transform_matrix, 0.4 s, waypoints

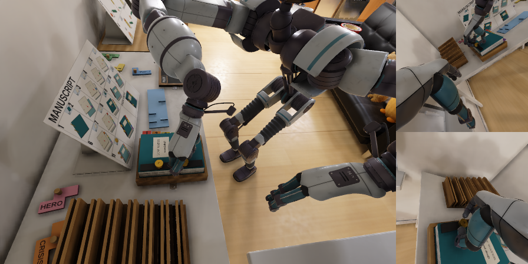R 672 216 84, 3 2 -100, 86 52 4, 17, tips 24 32 133, 26 84 135, 9 54 93. L 475 479 157, 0 0 -100, -92 39 0, 119, tips 22 14 152, 30 -130 154, 6 -130 154. Base. Camera 820 481 614, -37 -52 -77, -86 50 8
right matrix: -0.517 0.855 0.034 0.672 0.856 0.517 0.021 0.216 0.000 0.040 -0.999 0.084; gripper: 0.017; thumb: 0.024 0.032 0.133; index: 0.026 0.084 0.135; middle: 0.009 0.054 0.093
left matrix: -0.388 -0.921 0.003 0.475 -0.921 0.388 0.000 0.479 -0.001 -0.003 -1.000 0.157; gripper: 0.119; thumb: 0.022 0.014 0.152; index: 0.030 -0.130 0.154; middle: 0.006 -0.130 0.154
base: 0.000 0.000 0.000

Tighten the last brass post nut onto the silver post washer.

right matrix: -0.534 0.845 0.034 0.672 0.845 0.534 0.020 0.216 -0.001 0.039 -0.999 0.084; gripper: 0.009; thumb: 0.024 0.035 0.133; index: 0.027 0.077 0.135
left matrix: -0.387 -0.922 0.003 0.475 -0.922 0.387 0.001 0.479 -0.002 -0.003 -1.000 0.157
